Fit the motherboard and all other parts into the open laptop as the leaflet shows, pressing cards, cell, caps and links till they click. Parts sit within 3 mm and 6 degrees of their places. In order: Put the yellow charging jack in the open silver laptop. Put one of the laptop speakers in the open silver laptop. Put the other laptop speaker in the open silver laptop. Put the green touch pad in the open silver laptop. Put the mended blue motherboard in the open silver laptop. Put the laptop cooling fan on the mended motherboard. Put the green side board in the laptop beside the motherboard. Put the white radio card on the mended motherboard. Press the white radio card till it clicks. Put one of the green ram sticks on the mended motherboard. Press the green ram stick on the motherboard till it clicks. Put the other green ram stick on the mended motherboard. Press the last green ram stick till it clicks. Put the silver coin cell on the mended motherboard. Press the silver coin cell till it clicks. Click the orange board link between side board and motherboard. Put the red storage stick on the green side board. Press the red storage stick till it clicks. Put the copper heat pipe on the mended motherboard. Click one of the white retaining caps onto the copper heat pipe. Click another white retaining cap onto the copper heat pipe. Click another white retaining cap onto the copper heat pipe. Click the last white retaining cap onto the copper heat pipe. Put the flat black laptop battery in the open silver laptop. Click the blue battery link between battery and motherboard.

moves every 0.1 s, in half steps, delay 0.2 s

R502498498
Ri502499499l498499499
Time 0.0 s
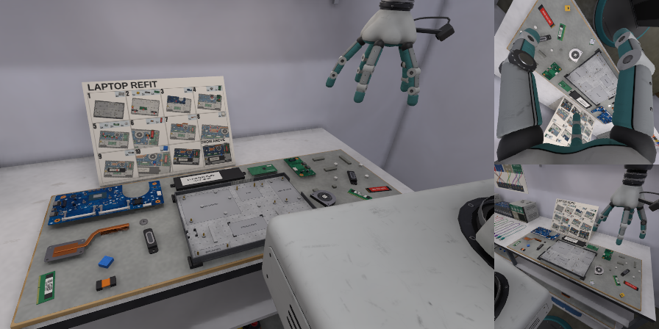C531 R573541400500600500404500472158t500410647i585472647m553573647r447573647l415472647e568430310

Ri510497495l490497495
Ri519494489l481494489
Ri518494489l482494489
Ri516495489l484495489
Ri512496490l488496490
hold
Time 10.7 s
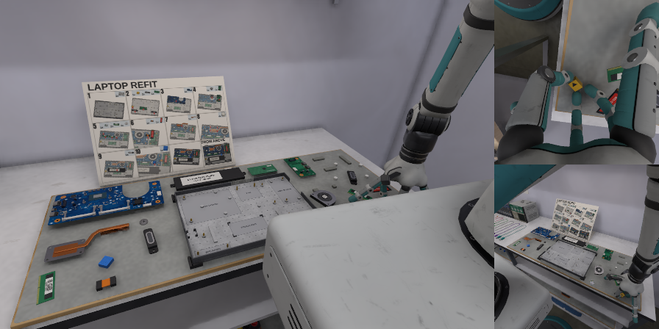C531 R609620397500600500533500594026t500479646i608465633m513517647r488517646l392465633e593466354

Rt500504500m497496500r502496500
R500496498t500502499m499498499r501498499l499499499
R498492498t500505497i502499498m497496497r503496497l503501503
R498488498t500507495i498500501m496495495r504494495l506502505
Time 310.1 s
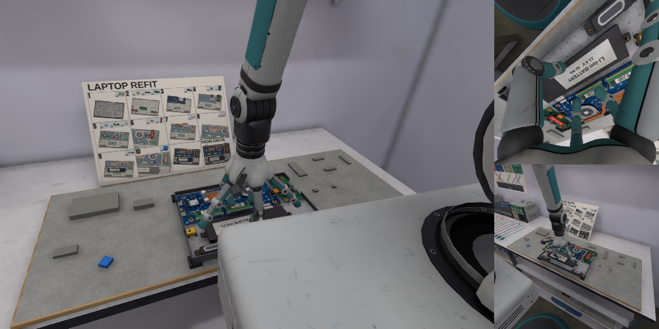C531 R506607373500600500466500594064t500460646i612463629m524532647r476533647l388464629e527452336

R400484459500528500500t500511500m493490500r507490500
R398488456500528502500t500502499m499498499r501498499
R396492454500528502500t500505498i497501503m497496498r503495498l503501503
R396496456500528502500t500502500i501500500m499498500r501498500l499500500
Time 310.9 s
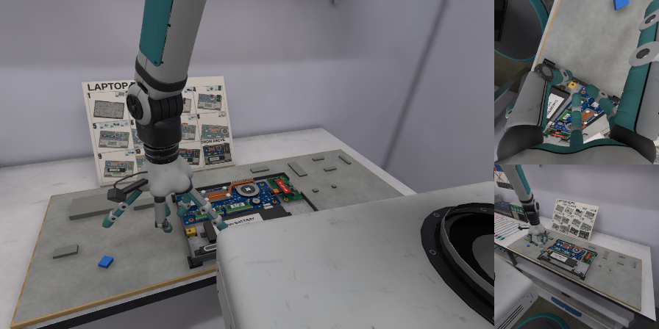C531 R464603356501600500504500600034t500475646i613463629m515520647r485520647l387464629e508454322

R405514460500518502500t500499500i500499500m500499500r501500500l500499500
R419518466500514502500t500502499i499500501m498498499r502498499l501500501
R443520476t500503499i496501503m497497499r503497499l503501503
R464520484i494503505l506502505
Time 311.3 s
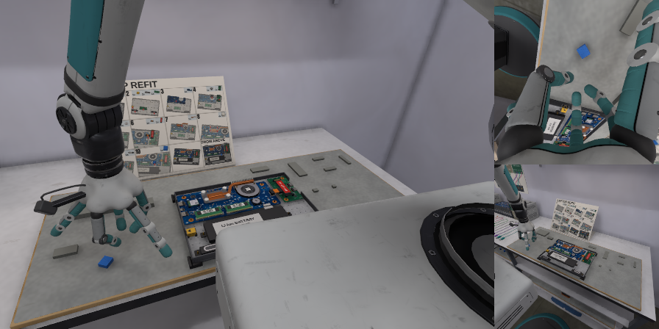C531 R443606347501600500520500598028t500478645i612463630m513518646r487518646l388463630e497460317

R483514491500500502500i494502505m498497499r502497499l506502505
R495508495t500496503i505499496m503503502r497503502l496499496
Rt500496503m503504502
R502500498t500496502
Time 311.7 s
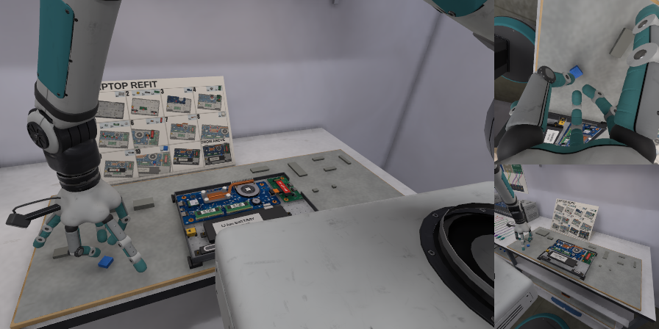C531 R435610345500600500522500597020t500481644i606465635m510515645r490515645l394465635e491466315

hold
hold
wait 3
R502510500
R504522501
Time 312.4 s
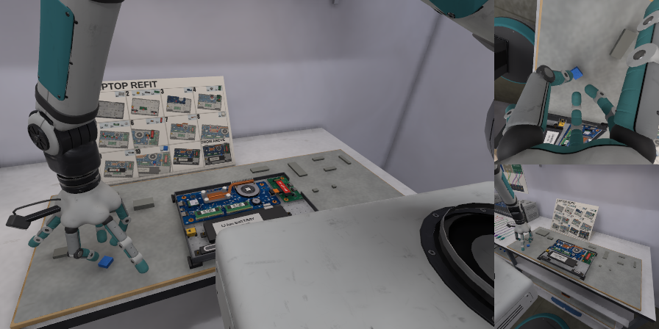C531 R435611344500600500522500597030t500477647i613463629m513519646r486518647l387463629e491467315

R504528501500502500500
R502524500
R502518500
R502516498
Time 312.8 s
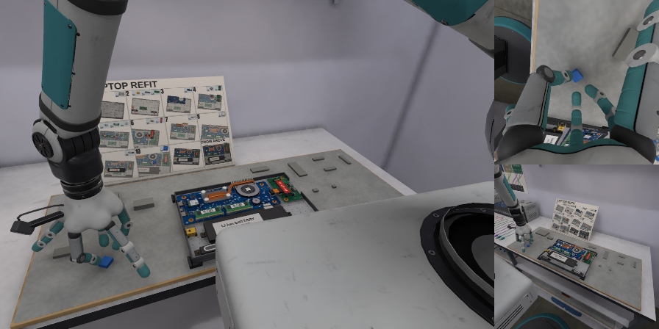C531 R436615345500600500523500597030t500477647i613463629m513519646r486518647l387463629e489469316

R502510498
R502506498
hold
hold
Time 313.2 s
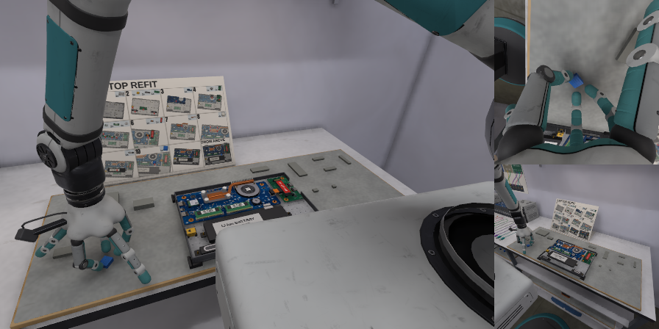C531 R435618345500600500523500597030t500477647i613463629m513519646r486518647l387463629e488472317

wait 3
Rt500503500m498497500r502497500
Rt500505500m497496500r503496500
Rt500505500r503496500
Rt500505500m497496500r503495500
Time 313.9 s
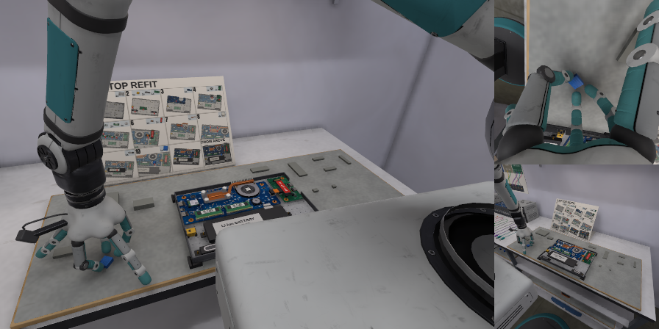C531 R435619345500600500523500597028t500478647i613463629m513518647r487517647l387463629e488473317

Rt500505500m497496500r503495500
Rt500500499m497496500r501499500
Rt500503498m499498498r502497498l501500501
Rt500506496i497501502m497496497r504495496l504501504
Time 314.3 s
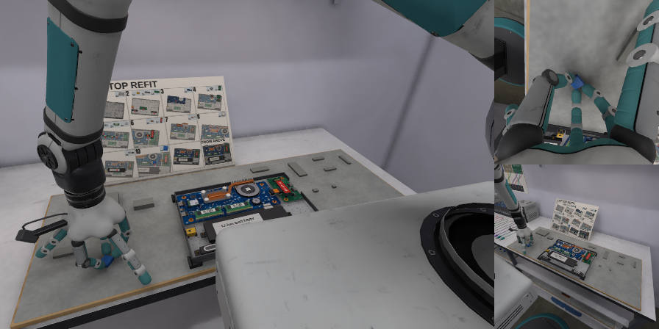C531 R435619345500600500523500597019t500483647i613463629m510514647r489514648l387463629e488472317

Ri495502505m498497497l506502505
Ri494502505m498497498l506502505
Rt500503499i494502505l506502505
Ri494502505r502497499l506502505
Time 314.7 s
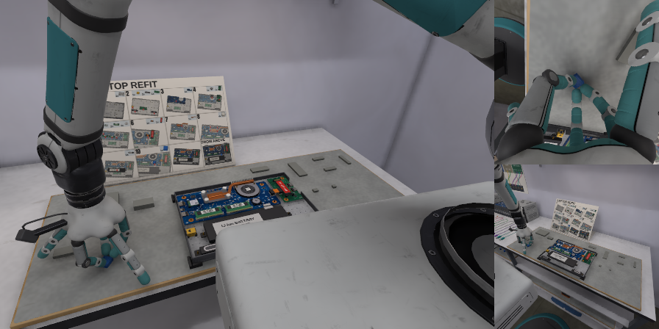C531 R435619345500600500523500597012t500486645i610465632m508512645r492511645l391464633e488472317

R502498498i494502505l506502505
R502496498i494502504l506502504
R502492498i495502504l506502504
R502486500i497501502l506502504
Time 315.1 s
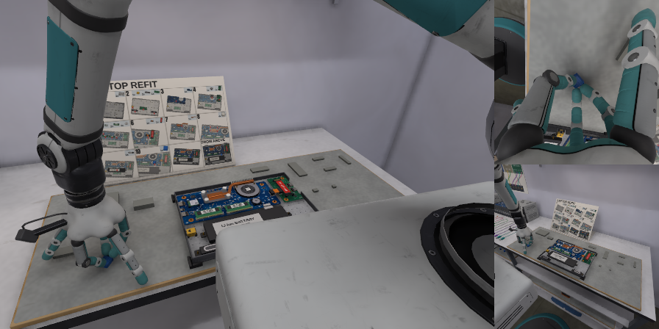C531 R435619345500600500523500597011t500486645i603467638m508512645r493511646l398467638e488472317

R502478500i496501502l507502504
R502474498i499500500
R502476498
R502478498l503501501
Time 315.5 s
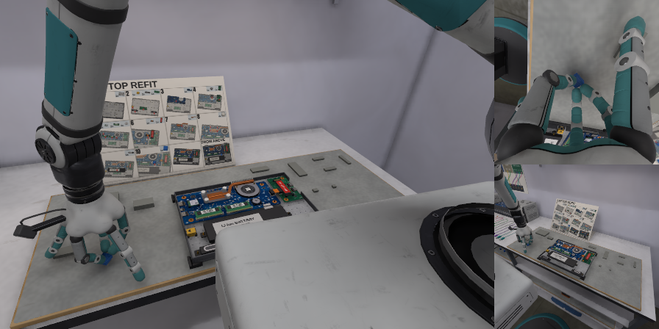C531 R436616345500600500523500597011t500486645i596469643m508512645r493511646l405469643e489471317

R502482500l503501501
R502488500
R502494498l502501501
hold
